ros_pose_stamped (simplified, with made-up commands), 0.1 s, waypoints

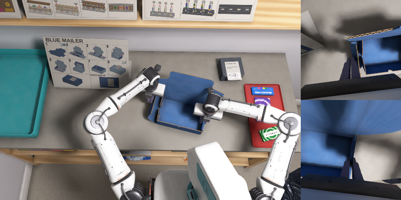R 438 -81 844, 0 -3 -100, -21 -98 3, 9. L 521 196 900, 0 0 -100, -21 -98 0, 4. Base. Camera 8 183 2127, 39 1 -92, 4 -100 1
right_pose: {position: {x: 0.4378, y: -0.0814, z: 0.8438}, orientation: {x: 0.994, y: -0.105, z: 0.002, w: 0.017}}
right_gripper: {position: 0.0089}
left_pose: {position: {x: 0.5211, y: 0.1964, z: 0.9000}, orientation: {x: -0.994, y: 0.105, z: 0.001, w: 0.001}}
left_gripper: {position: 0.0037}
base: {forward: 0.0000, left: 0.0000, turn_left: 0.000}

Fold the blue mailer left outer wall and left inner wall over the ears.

right_pose: {position: {x: 0.4370, y: -0.0854, z: 0.8283}, orientation: {x: 0.994, y: -0.104, z: -0.003, w: 0.034}}
right_gripper: {position: 0.0059}
left_pose: {position: {x: 0.5176, y: 0.1827, z: 0.9110}, orientation: {x: -0.994, y: 0.107, z: 0.000, w: 0.003}}
left_gripper: {position: 0.0360}
base: {forward: -0.0002, left: 0.0001, turn_left: 0.000}
